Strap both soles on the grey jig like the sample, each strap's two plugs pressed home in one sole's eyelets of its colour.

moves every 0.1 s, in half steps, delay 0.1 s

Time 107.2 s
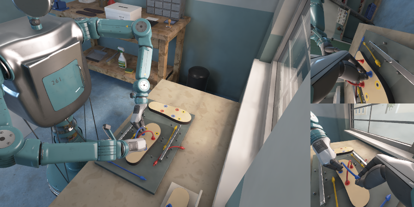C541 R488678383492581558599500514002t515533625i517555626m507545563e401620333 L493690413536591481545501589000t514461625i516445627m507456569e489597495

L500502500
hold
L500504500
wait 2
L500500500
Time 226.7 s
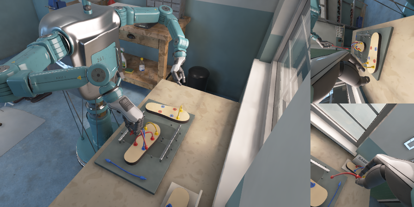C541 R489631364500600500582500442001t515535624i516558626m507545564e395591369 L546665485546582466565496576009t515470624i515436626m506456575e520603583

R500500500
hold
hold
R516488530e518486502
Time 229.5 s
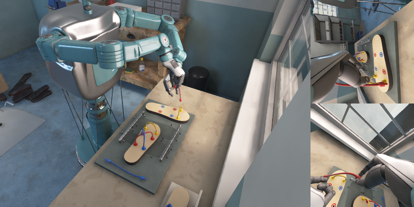C541 R532647450500600500575500433001t515535624i516558626m507545564e464588413 L535673467537573443584500554009t515470624i515436626m506456575e522615572

hold
hold
hold
hold
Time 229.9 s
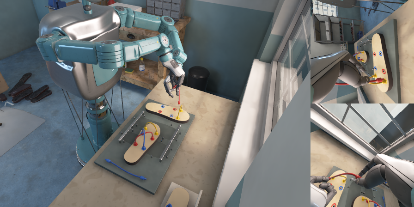C541 R532647451500600500575500433001t515535624i516558626m507545564e464588413 L535674467537573443584500554009t515470624i515436626m506456575e522616571

hold
hold
hold
hold
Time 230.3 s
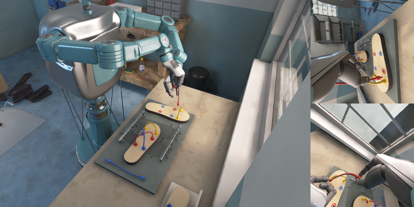C541 R532647451500600500575500433001t515535624i516558626m507545564e464588413 L535674467537573443584500554009t515470624i515436626m506456575e522616571

hold
hold
hold
hold
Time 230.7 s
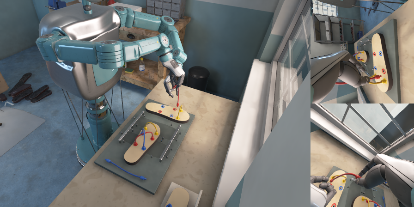C541 R532647451500600500575500433001t515535624i516558626m507545564e464588413 L535674467537573443584500554009t515470624i515436626m506456575e522616571

hold
hold
hold
hold
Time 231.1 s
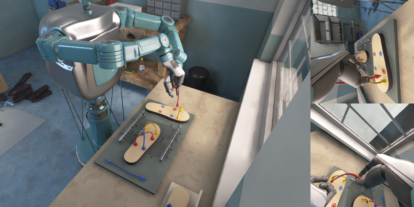C541 R532647451500600500575500433001t515535624i516558626m507545564e464588413 L535674467537573443584500555009t515470624i515436626m506456575e522616571

hold
Rt500509497i501492498m500500499
L502504498
L506518487
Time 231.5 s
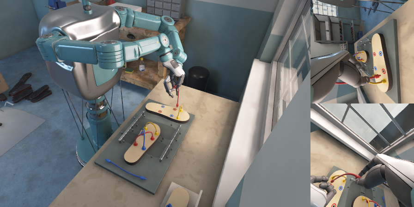C541 R532647451500600500575500433001t515536624i516558626m507545563e464588413 L535674467537573443584500555009t515470624i515436626m506456575e522616571

L513532478498500498500
L515538474
L515532478
L510522485
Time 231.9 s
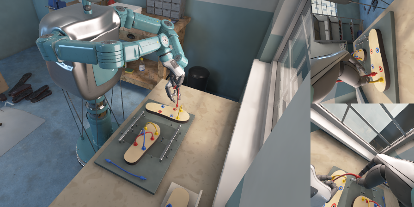C541 R532647451500600500575500433000t515536624i516558626m507545563e464588413 L538681462538572442584500554009t515470624i515436626m506456575e522622565

L507512491
L503504496
hold
hold
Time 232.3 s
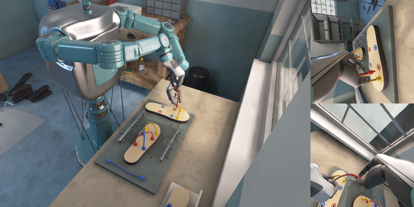C541 R532647451500600500575500433000t515536624i516558626m507545563e464588413 L539682461538572442584500555009t515470624i515436626m506456575e522623564

hold
L500502500t500496500i501505500
L502502498t500495500i501506500
Rt502507498 Lt500495500i501506500
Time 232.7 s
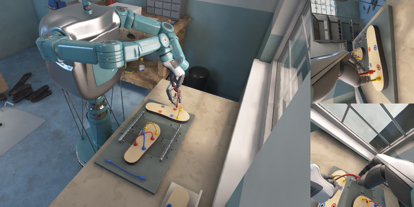C541 R532647451500600500575500433000t515536624i516558626m507545563e464588413 L539682461538572442584500555006t515468624i516438626m506456575e522623564

Lt500496500i501506500
Lt499496500i500506500
Lt499496500i500506500
Rt500503499i501495498 Lt500495500i501506499
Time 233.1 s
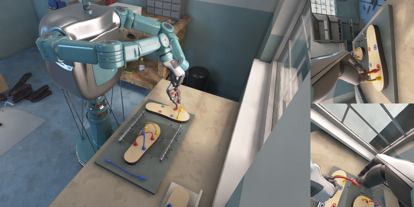C541 R532647451500600500575500433000t516540623i517552625m507545563e464588413 L539682460538572442584500555000t515463625i516446626m506456575e522623563

Ri501495498 Lt500495500i501506498
Rt499500502i500498501m499499511 Lt500495500i501505499
Ri500499501 Lt500493500
Rt499502501 Lt500493499
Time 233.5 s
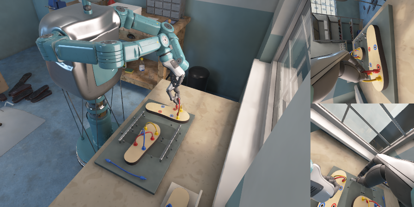C541 R532647451500600500575500433000t516539625i516553626m506543571e464588413 L539682460538572442584500555000t514460626i517448626m506456575e522623563

Rt500503499i501496499 Lt501495498i500502499m500500499
Rt500505498i501497499m500500499 Lt501490497i501509497m500500498
Ri500497499 Lt502487496i502513496m500500497
Rt500506498i500495498m500500497 Lt502486496i503515495m500500497
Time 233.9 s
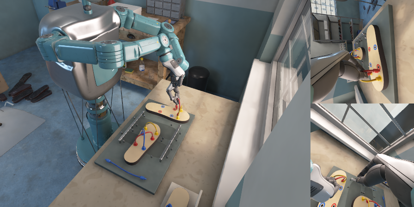C541 R532647451500600500575500433000t515540624i517551626m506544573e464588413 L539682460538572442584500555000t514458625i517448626m506456573e522623563

Rm500500497 Lm500500497
Rm500500497 Lm500500497
Lt501486495m500500497
Rt500505499i501496499 Lm500500497
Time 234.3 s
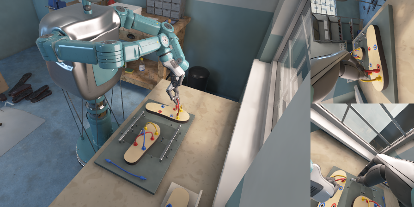C541 R532647451500600500575500433000t515540624i517551625m506544569e464588413 L539682460538572442584500555000t515457625i520449626m506456569e522623563

R492508497500494500500t500502499i500499500 Lt501490497i499510496m500500499
R481516490500486500500t500495500i500506501m500500503 L502500502t500499499i497502499m500500503
R463532481500474500500t500490500i499511500m500500505 L502504504496500499500t500507499i497493500m500500506
R450546472500464500500t500490500i499512500 L501510506492500497500t501509499i498491500
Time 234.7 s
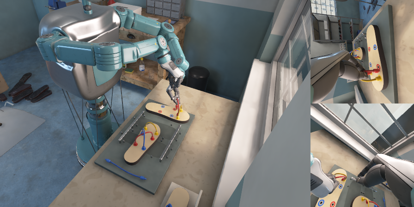C541 R530649449500600500579500439000t515538624i517553626m506543571e463588411 L540682461538572442584500554000t514459625i518448626m506456570e522623563

R437556468500454500500i499509499 L497516508487500496500t501507499i498492499m500500503
R429560465500450500500 L497518510485500494500i499495500
R425564463500448502500e427522419 L499518510487500494500
R425564463500446502500e422520425 L499514508489500495500
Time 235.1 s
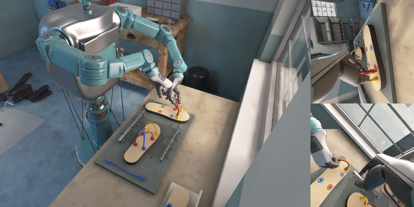C541 R514663441500600500596500472009t515530624i516564626m506544574e449594391 L540686462541564435584502554003t515466624i516440625m506456574e518630568

R427564463500446500500e419522434 L501508504494500497500
R427564465502448500500e418522442
R436556470502454502500 L500500500
R448546474500464502500
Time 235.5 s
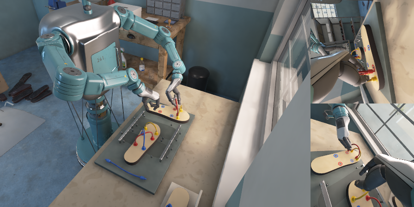C541 R499676434500600500600500509009t515529624i516564626m506544574e433599379 L540687463542562433584502554003t515467624i516439626m506456574e517632569

R465530482500476500500
R478518489500484500500
R491510493
hold
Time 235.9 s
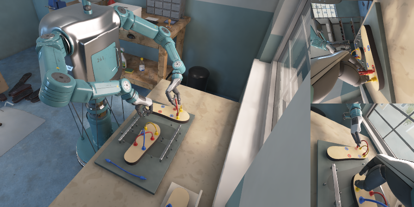C541 R494680431500600500597500522009t515529624i516564626m506544574e428600376 L540687463542562433584502554003t515467624i516439626m506456574e517632569

R500500500
hold
hold
L496502501499500496500t500496500i500505500
L492502501501500494500
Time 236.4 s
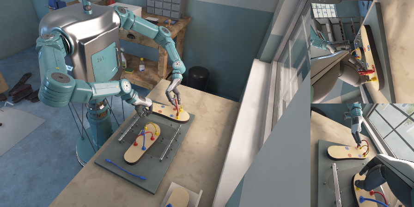C541 R494680431500600500598500522009t515529624i516564626m506544574e427600376 L539687463542561433584501554002t515466624i516440626m506456574e517632569

L490502501501500492500t500496500i501506500
L492500501501500492500t500496500i501506500
L494502501t500496500i501506499
L498500500t500496500i501506498
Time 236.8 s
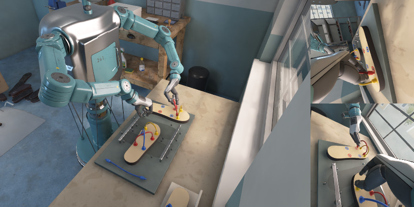C541 R494680431500600500598500522009t515529624i516564626m506544574e427600376 L538687463545560434584497554000t515462625i517446626m506456574e517631570

Lt500495500i501506498
Lt500494500
Lt500493499
Lt501494498i500503499
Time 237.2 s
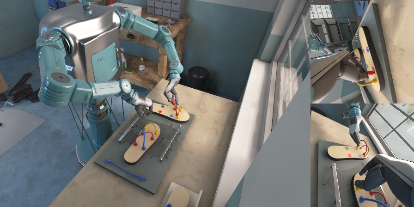C541 R494680431500600500598500522009t515529624i516564626m506544574e427600376 L538687463545560434584497554000t515460626i517447626m506456574e517631570

Lt501490496i501508497m500500498
Lt502487495i502512496m500500497
Lm500500497
Lt501491497i501508497m500500497
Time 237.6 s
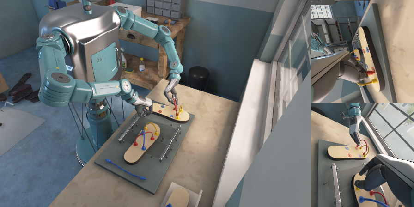C541 R494680431500600500598500522009t515529624i516564626m506544574e427600376 L538687463545560434584497554000t515459625i517449626m506456571e517631570

Lt500493498i500506498m500500497
Lt500494498i500505498m500500497
Lt501496499i501503499m500500499
L502500502t501501499i500498500m500500502
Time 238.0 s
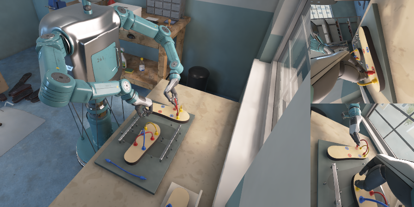C541 R494680431500600500598500522009t515529624i516564626m506544574e427600376 L538687463545560434584497554000t515459625i517448625m506456568e517631570

L501502504499500494500t500506500i499493500m500500505
L497502506496500488500t500507500i499492500m500500506
L495502505494500485500t500506500m500500504
L497502504494500487500
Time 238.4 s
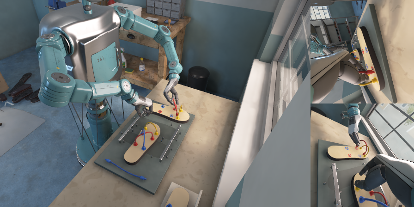C541 R494680431500600500598500522009t515529624i516564626m506544574e427600376 L537687464549555433584492554001t515465624i516441625m506456574e516631572

L497502504497500490500
hold
hold
hold
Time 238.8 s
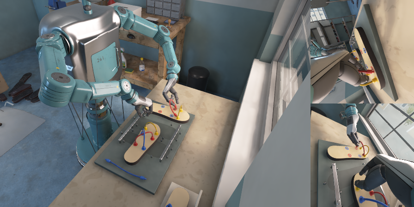C541 R494680431500600500598500522009t515529624i516564626m506544574e427600376 L537687465552552432583489555003t515466624i516440626m506456574e516632573

hold
L502500502
L503500506
L503500508
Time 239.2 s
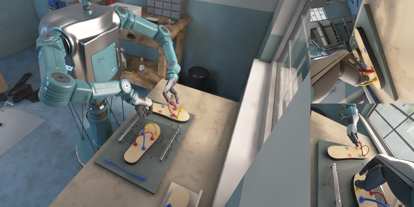C541 R494680431500600500598500522009t515529624i516564626m506544574e427600376 L537687465551552432583489555003t515466624i516440626m506456574e516632573

L503498508
hold
hold
hold
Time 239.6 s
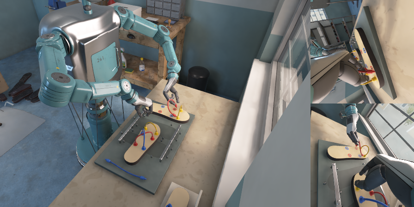C541 R494680431500600500598500522009t515529624i516564626m506544574e427600376 L538687466551552432583489555003t515466624i516440626m506456574e515632574

Li500501500
L498502502t500495500i500505500
L495504505
L492504503i501506500
Lt500496500i501506500
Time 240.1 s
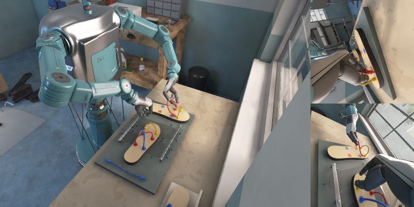C541 R494680431500600500598500522009t515529624i516564626m506544574e427600376 L537688467551552432583489555000t515463624i516443626m506456574e515632575

L496502497t500496500i501506499
L496502497t500495500i501507498
Lt500493499i500503499
Lt501495499i501504499
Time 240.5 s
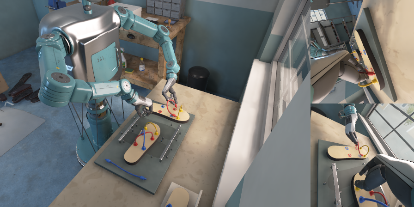C541 R494680431500600500598500522009t515529624i516564626m506544574e427600376 L536688466551552432583489555000t515462625i516447626m506456574e515632575

Lt501492497i501508497m500500498
Li501508498m500500497
Lm500500497
Lm500500497
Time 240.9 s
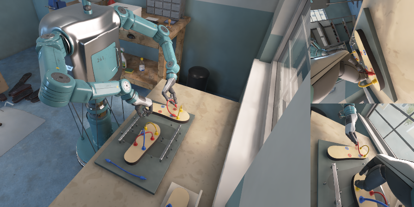C541 R494680431500600500598500522009t515529624i516564626m506544574e427600376 L536688466551552432583489555000t515461625i516447626m506456572e515632575

Lm500500497
Lm500500497
Lm500500497
L500496498502500502500
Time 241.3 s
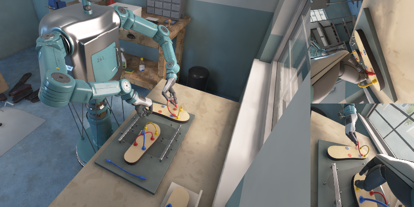C541 R494680431500600500598500522009t515529624i516564626m506544574e427600376 L536688466551552432583489555000t515461625i516448626m506456569e515632575

L502492498505500505500e511482493
L503490494508500515500e516478484
L505492489513500525500
L506492485516500528500
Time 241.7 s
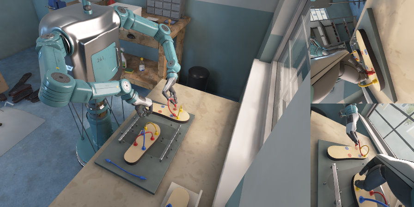C541 R494680431500600500598500522009t515529624i516564626m506544574e427600376 L536687466547559434584493554000t515461625i516448626m506456567e518628572

L506494485516500530500
L506494485516500532500
L506496485516500532500
L506496485514500530500
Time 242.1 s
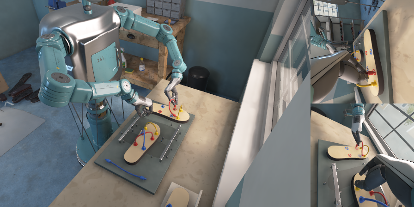C541 R494680431500600500598500522009t515529624i516564626m506544574e427600376 L537686463534573441584504554000t515461625i516448626m506456567e520627566

L504496487512500527500
L505496491509500521500
L503498496506500513500
L502500498
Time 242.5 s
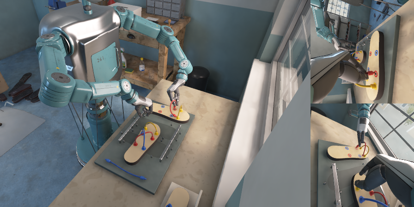C541 R494680431500600500598500522009t515529624i516564626m506544574e427600376 L537686461519583447582516555000t515461625i516448626m506456567e521627558

hold
hold
L498500500501500494500e502488504
L498500498500500486500e503486510
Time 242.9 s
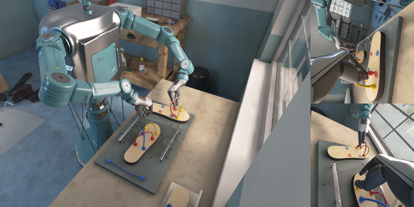C541 R494680431500600500598500522009t515529624i516564626m506544574e427600376 L537686461517584448582517555000t515461625i516448626m506456567e521626557

L498500498498500482500
L496502499498500484500
L498500500498500488500
L498498500499500492500
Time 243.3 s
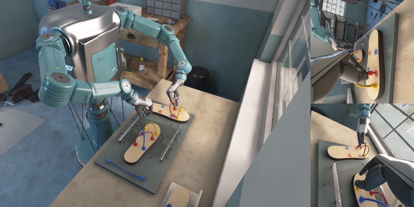C541 R494680431500600500598500522009t515529624i516564626m506544574e427600376 L537686460527581448583508555000t515461625i516448626m506456567e522624559

hold
L500500500500500498500
hold
hold
